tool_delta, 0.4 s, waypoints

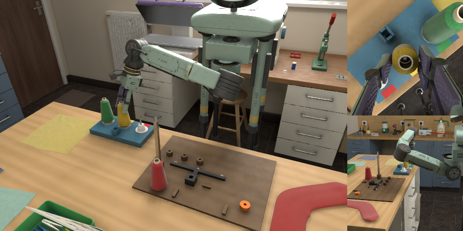R -226 558 974, -32 94 -13, -41 -1 91, 40. Base. Camera 1576, -2 53 85, 100 3 0

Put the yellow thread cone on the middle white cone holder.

R500500500501500500512 B500501500
